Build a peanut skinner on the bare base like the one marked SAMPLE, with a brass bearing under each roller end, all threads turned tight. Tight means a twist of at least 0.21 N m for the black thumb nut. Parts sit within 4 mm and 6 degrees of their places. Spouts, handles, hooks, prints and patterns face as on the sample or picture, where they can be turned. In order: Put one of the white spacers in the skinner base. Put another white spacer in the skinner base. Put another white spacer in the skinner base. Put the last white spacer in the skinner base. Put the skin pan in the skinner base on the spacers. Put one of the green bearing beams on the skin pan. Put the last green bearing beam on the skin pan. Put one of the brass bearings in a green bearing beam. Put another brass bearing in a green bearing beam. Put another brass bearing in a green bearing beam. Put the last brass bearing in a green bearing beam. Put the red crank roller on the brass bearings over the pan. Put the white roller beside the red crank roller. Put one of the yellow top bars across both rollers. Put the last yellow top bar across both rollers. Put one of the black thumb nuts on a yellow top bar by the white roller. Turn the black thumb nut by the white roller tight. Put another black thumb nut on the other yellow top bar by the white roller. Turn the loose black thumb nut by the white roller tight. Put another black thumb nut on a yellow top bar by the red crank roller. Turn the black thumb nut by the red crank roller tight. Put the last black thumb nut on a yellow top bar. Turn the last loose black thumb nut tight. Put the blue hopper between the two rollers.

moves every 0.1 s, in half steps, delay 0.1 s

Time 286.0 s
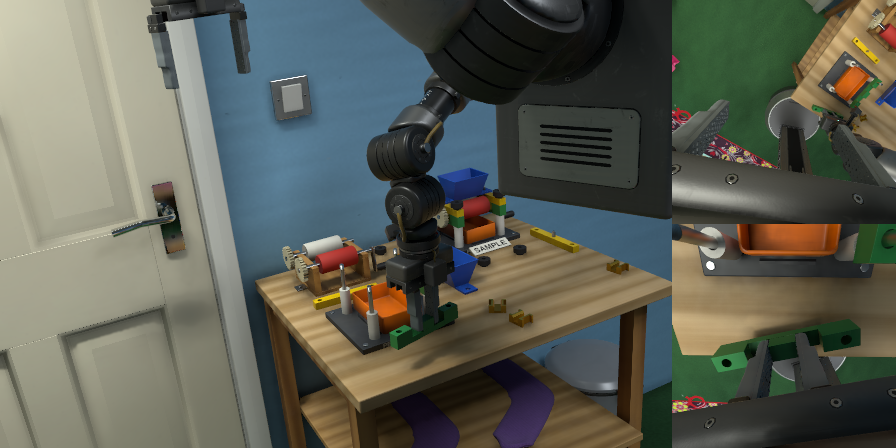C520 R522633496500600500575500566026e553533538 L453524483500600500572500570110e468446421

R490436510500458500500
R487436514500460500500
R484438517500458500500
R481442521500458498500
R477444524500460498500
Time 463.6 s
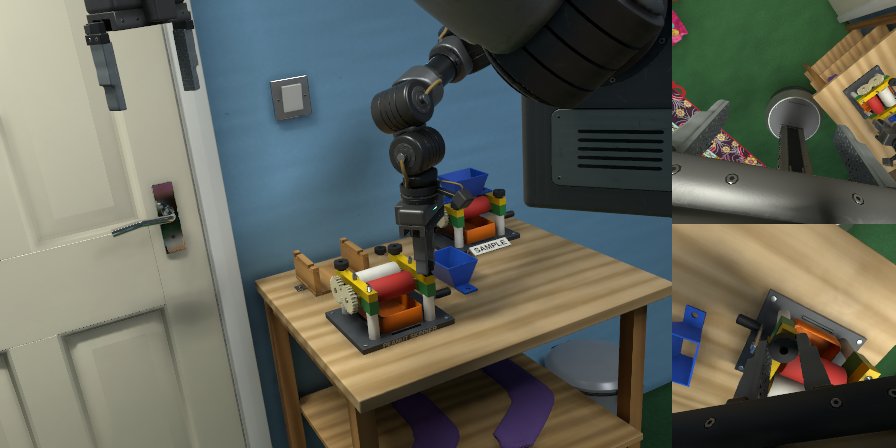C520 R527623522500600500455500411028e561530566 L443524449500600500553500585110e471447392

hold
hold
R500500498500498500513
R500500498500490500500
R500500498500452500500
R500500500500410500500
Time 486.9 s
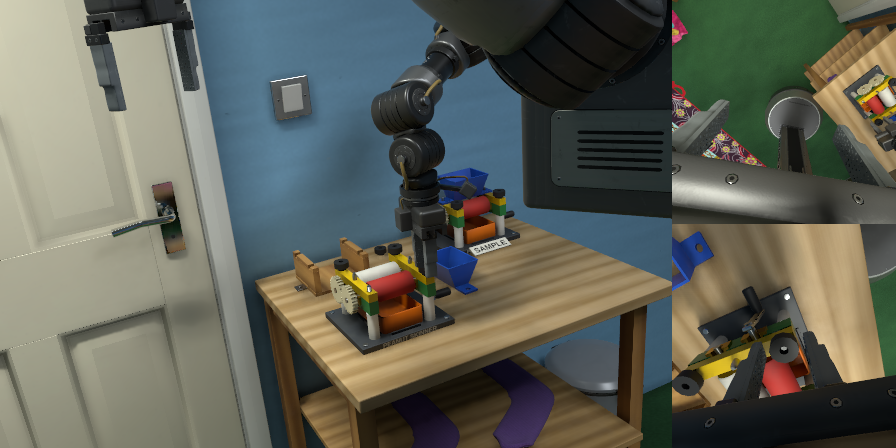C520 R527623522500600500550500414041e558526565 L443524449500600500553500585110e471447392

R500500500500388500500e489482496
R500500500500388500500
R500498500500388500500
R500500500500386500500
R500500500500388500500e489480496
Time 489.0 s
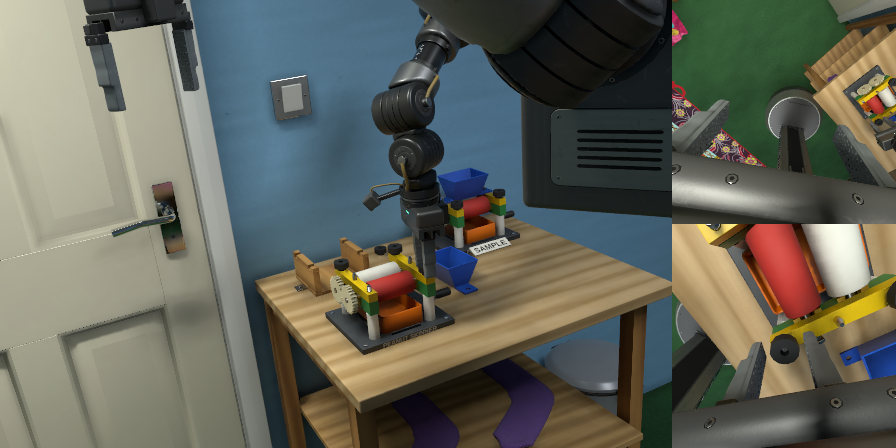C520 R527623522500600500484500599041e553517563 L443524449500600500553500585110e471447392

R500500500500582500500
R502500498500608500500
R500500498500612500500
R502500498498612500500e509514504
R500500498498612500500
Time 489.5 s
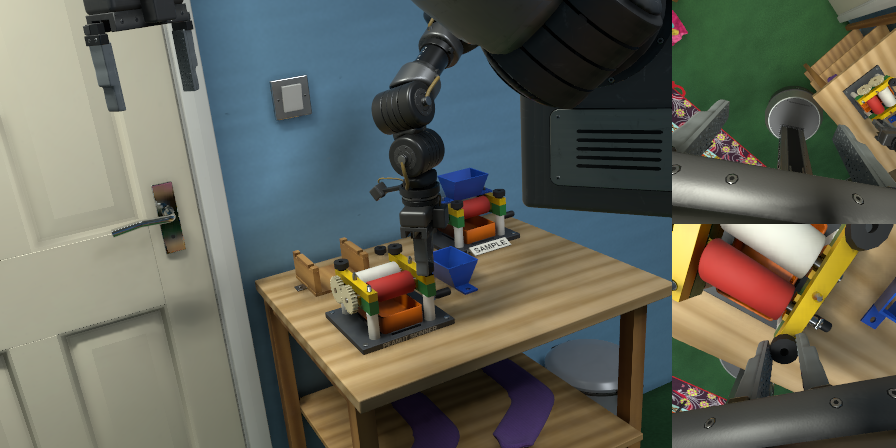C520 R527623522500600500555500584026e555520564 L443524449500600500553500585110e471447392

R500500498500606500500
R501500496500596500504
R501500496498580500500
R501500496498564500500
R499500496500556500500e500504500
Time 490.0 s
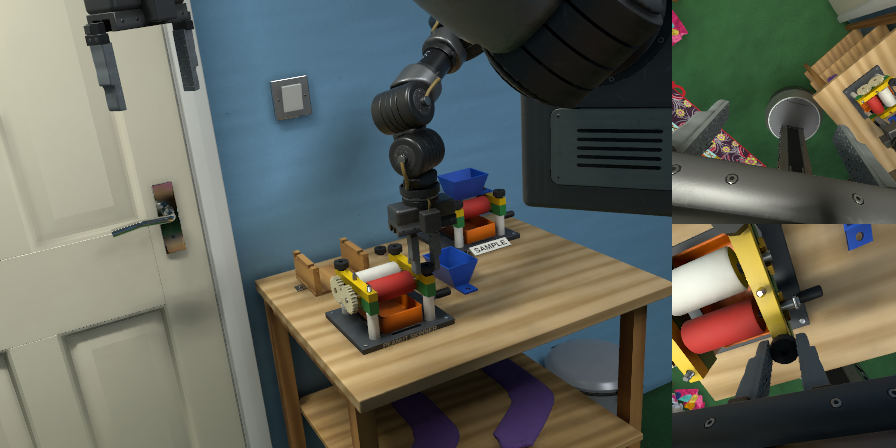C520 R527623522500600500599500514026e557524565 L443524449500600500553500585110e471447392

R499500496500554500500
R499500496500554500500
R499500496500554500500
R499500496498554500500
R499500496498556502500
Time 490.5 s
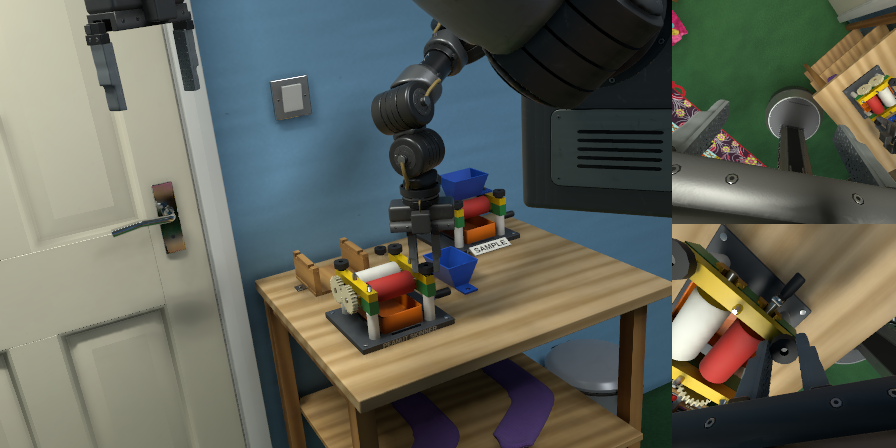C520 R527623522500600501596500474026e558525565 L443524449500600500553500585110e471447392

R498500498500556502500
R498500498500556500500
R498500498500558500500e500502500
R498500498500558500500
R498500500500556500500
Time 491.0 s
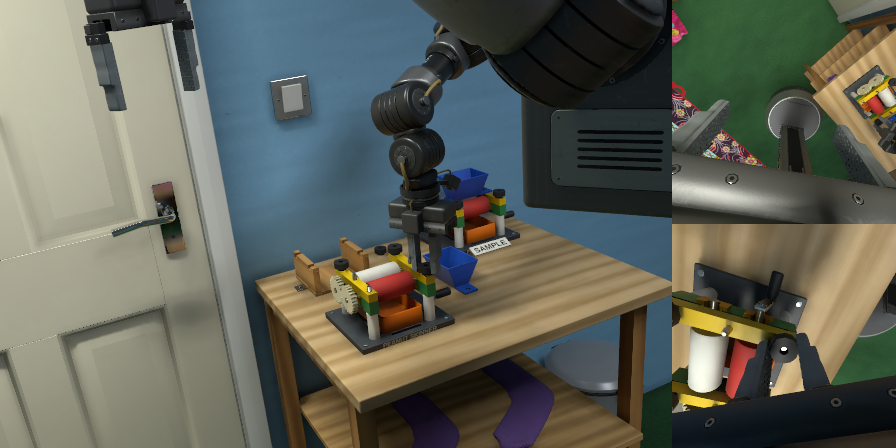C520 R527623522500600500575500434028e559527565 L443524449500600500553500585110e471447392

R500500500500552500490
R500500500500540500500
R502500500500528500500
hold
hold
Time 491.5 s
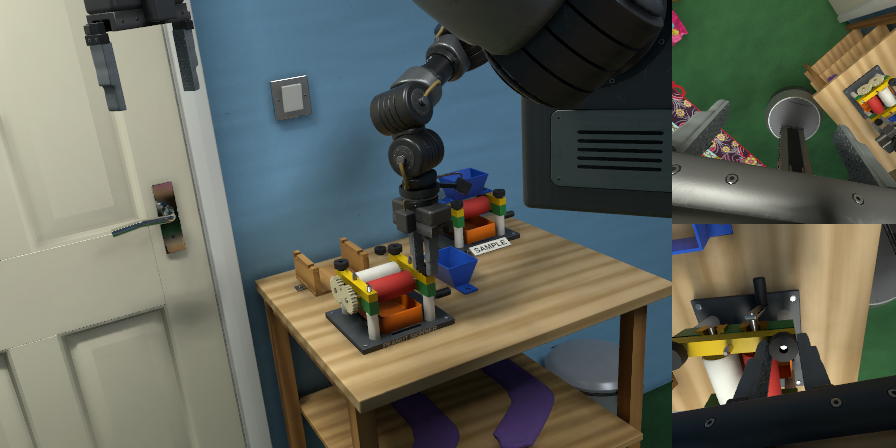C520 R527623522500600500550500413028e559528565 L443524449500600500553500585110e471447392

hold
hold
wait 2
R500500500500518500500
R500500500500534500500
R500500500500536500500
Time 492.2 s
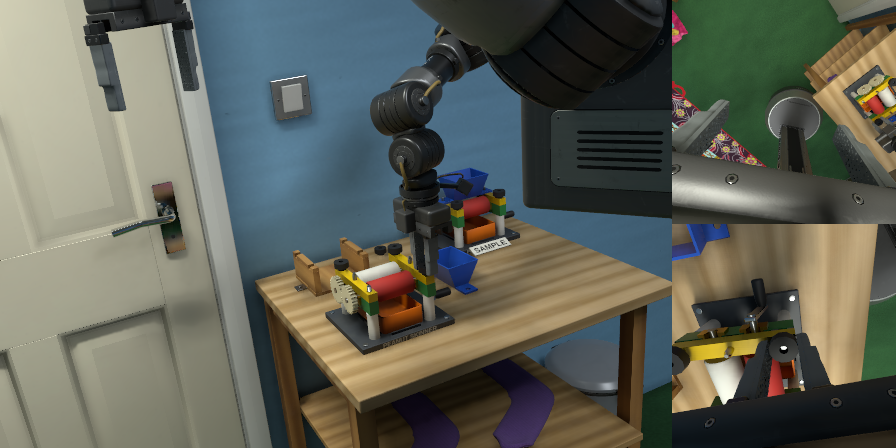C520 R527623522500600500543500410027e560529565 L443524449500600500553500585110e471447392

R500500500500524500500
hold
R500500500500504500500
hold
hold
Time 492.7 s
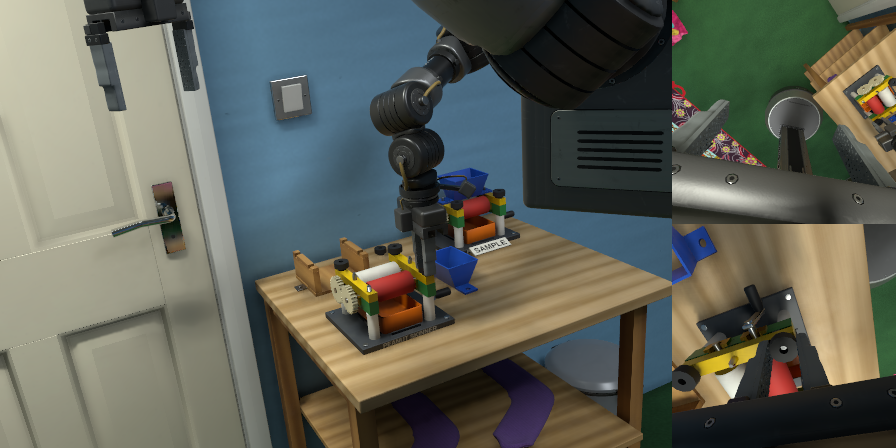C520 R527623522500600500529500404026e560529565 L443524449500600500553500585110e471447392

R500500500500518500500
R500500500500538500500
R500500500500550500500e502502500
R500500500500550500500
R500500500500540502500
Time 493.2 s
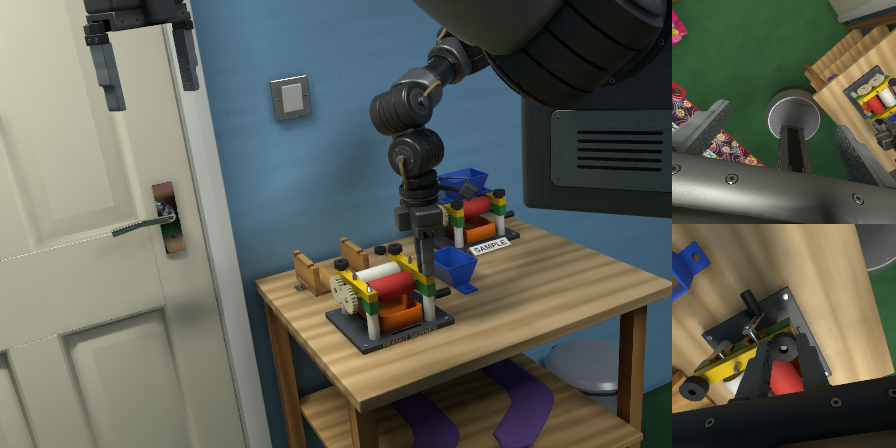C520 R527623522500600500507500400026e560530565 L443524449500600500553500585110e471447392

R500500498500528500500
R500500498500516500500
hold
hold
R500500498500504500517
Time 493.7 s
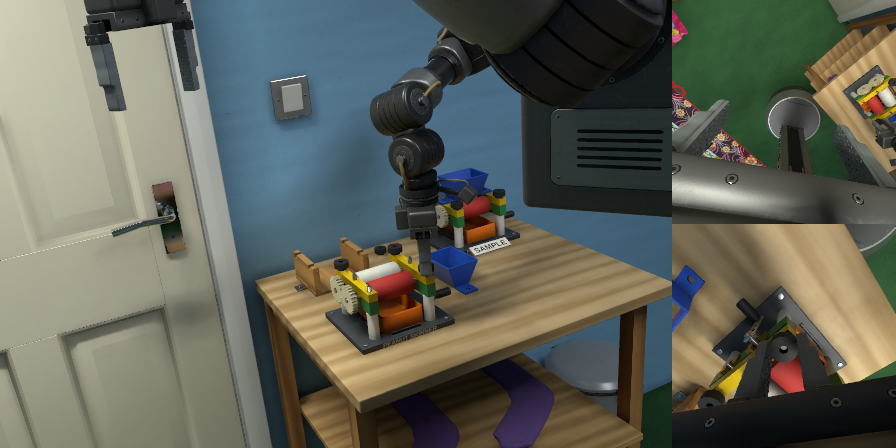C520 R527623522500600500492500400027e560530565 L443524449500600500553500585110e471447392

hold
hold
hold
R500500500500494500500
R500498500500454500500
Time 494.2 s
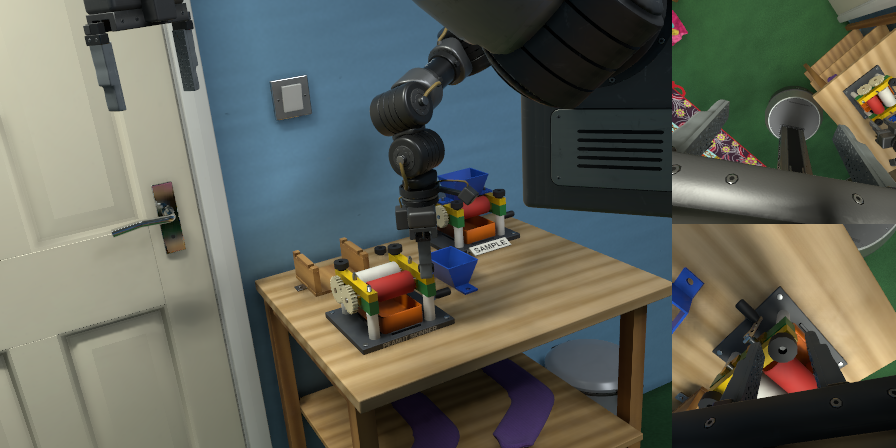C520 R527623522500600500492500400044e560531565 L443524449500600500553500585110e471447392

R500494502500416500500e494482501
R502476502500424500500
R500458508500458498500e489448504
R496450528501472494500e491432506
R493458552504468491500
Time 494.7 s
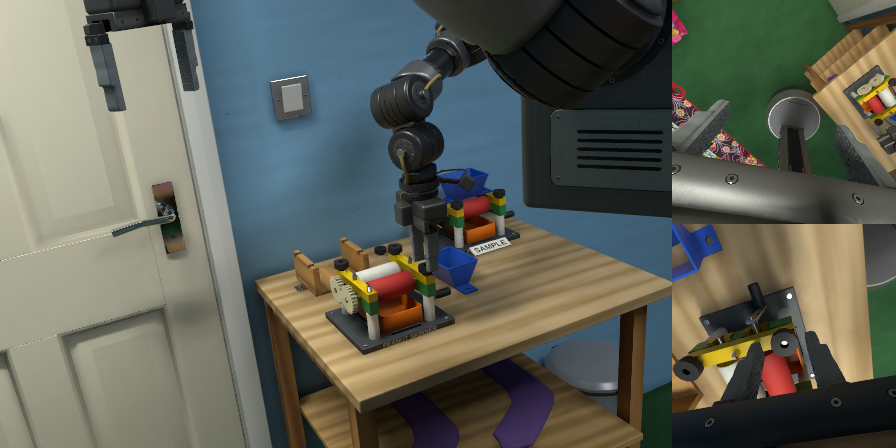C520 R527618523501600501537500407044e559521566 L443524449500600500553500585110e471447392

R491474570504464489500
R492490578506462489500
R489500580506462489500
R489506581508462491500
R489510581508460491500
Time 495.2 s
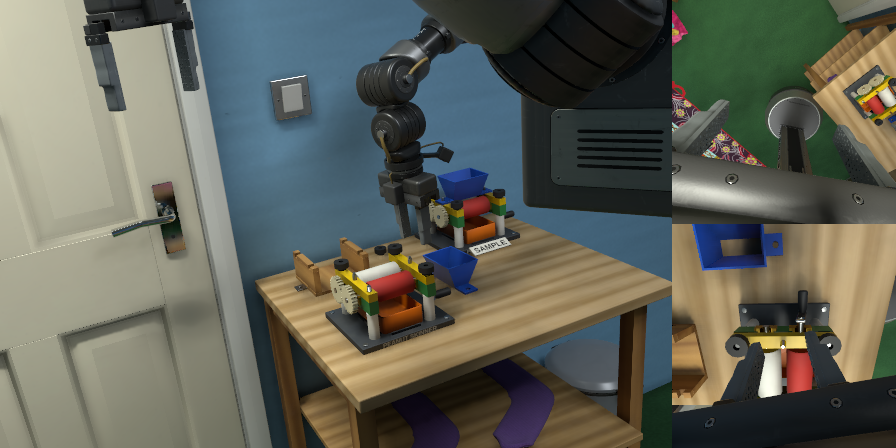C520 R524614540509599506564499423044e560515567 L443524449500600500553500585110e471447392

R489512580510460492500
R487514579510460492500
R487518579511462494500
R487520579511460496500
R488522577511460496500
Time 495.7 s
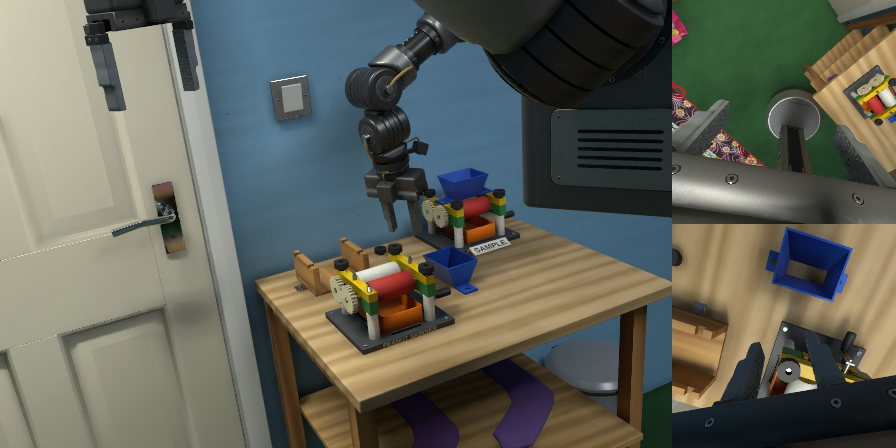C520 R521618562511598519587500451044e559515567 L443524449500600500553500585110e471447392

R485522579511460496500
R486522577511462496500
R486524577513462497500e506524501
R486526575513460499500e511534504
R486528577513460499500e513530505
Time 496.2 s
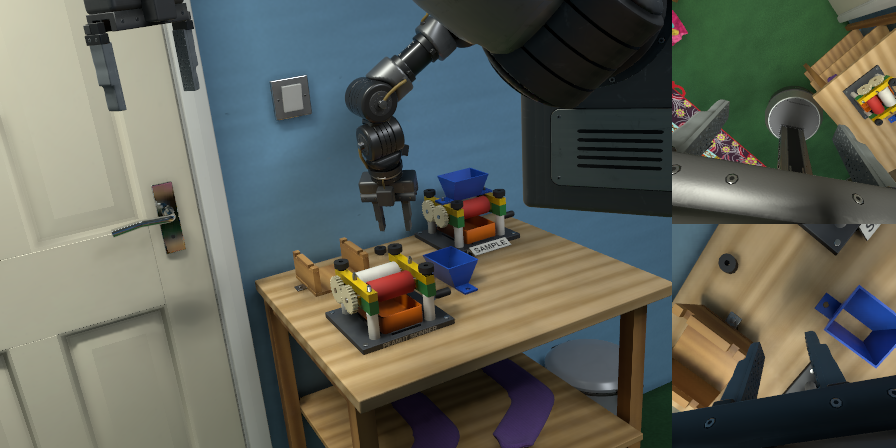C520 R517623579507595529598500479044e559519567 L443524449500600500553500585110e471447392

R486528575512460501500e511522504
R484530574512462501500e517530506
R485532572512462501500e523538507
R483534572512460502500e525544507
R484536568512460502500e524536503
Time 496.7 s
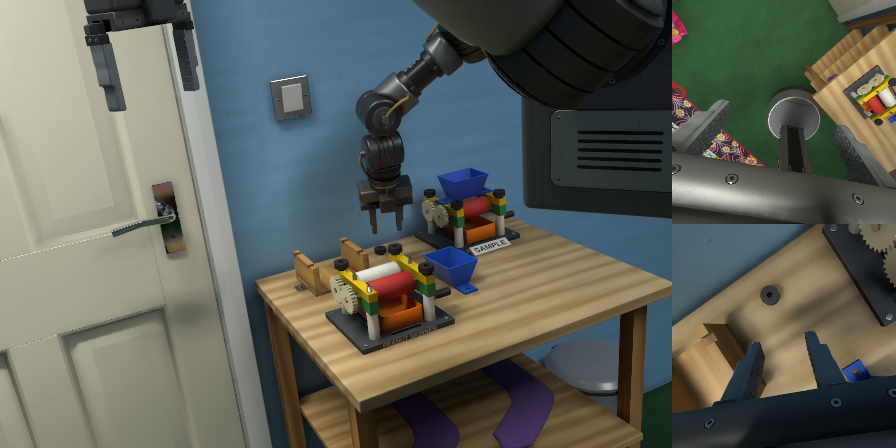C520 R513632599494592540599499516044e563527568 L443524449500600500553500585110e471447392

R484540564511462504500e520540500
R486542554511466504500e521542496
R492540537509474504500e517538495
R494532519505482503500e511528494
R497520505502490502500
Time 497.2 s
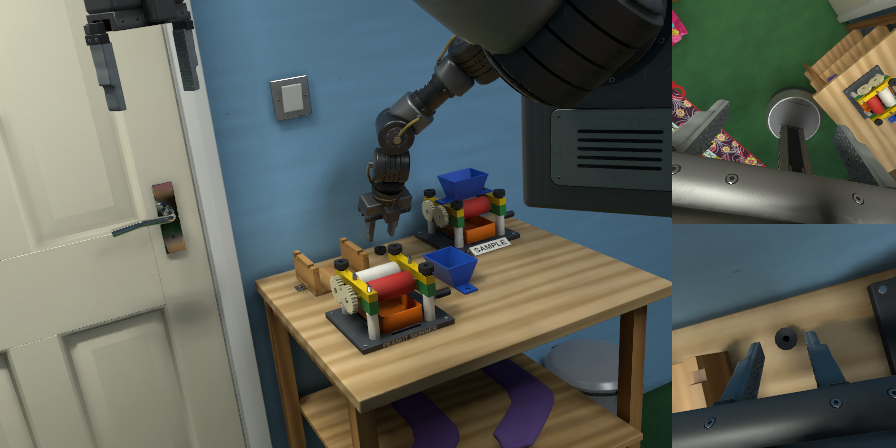C520 R510641611482588544592499540044e566537567 L443524449500600500553500585110e471447392

hold
hold
hold
R500514500500500502506
R500528502
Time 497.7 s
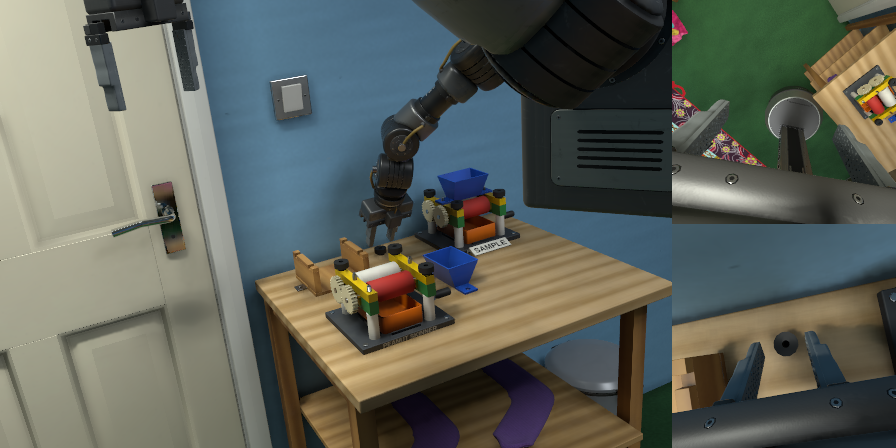C520 R510643611480588543591500542044e567538567 L443524449500600500553500585110e471447392

R500530500
R498520500
R498512498
R500510498
R502504500
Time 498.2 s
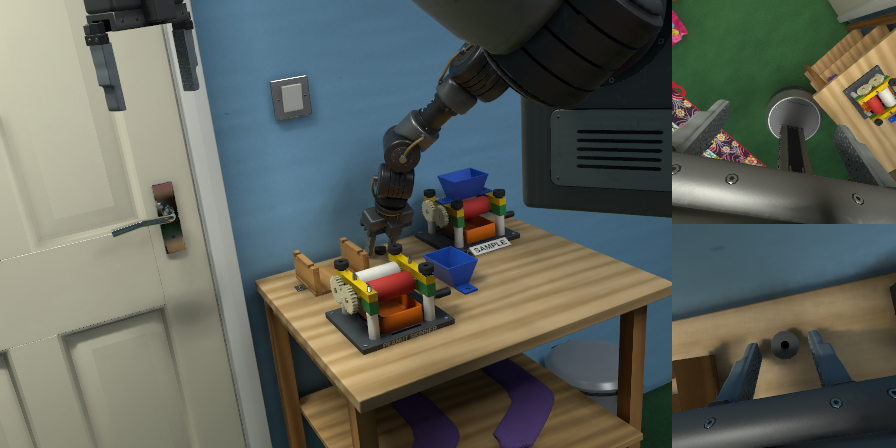C520 R510648611480588543591500542050e565543564 L443524449500600500553500585110e471447392

hold
hold
hold
R500500500502500500468
hold
hold
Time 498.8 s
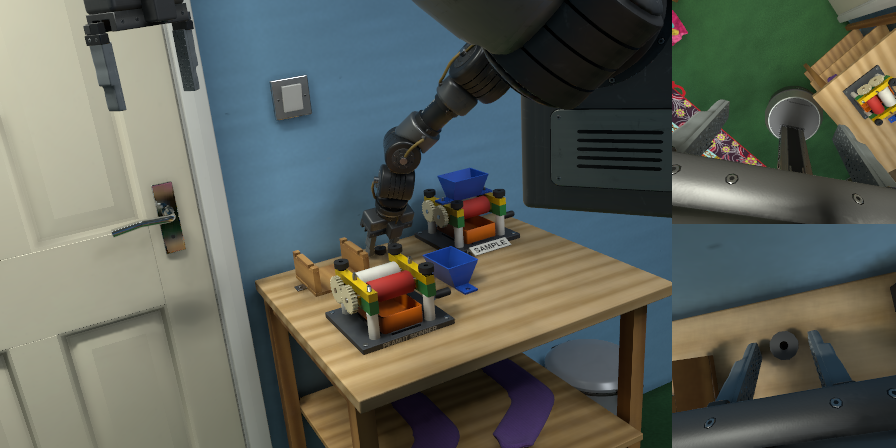C520 R510648611480588544591500542037e565543564 L443524449500600500553500585110e471447392

hold
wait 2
R500498500
R500496500500500500504
R498484498500496500500
R498468491500490500500
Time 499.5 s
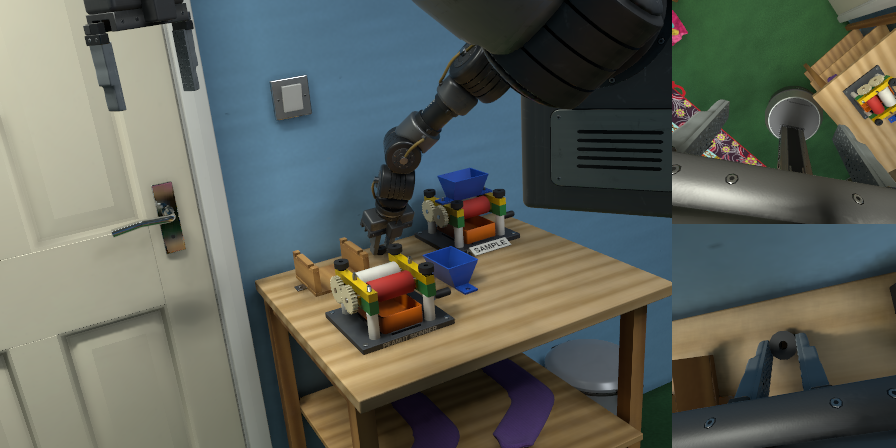C520 R510647611479588544591500543026e566542565 L443524449500600500553500585110e471447392

R497452475500480500500
R494442452498470500500e549446541
R492440433498462500500e549446539
R490444422500460500500
R488452414500458500500
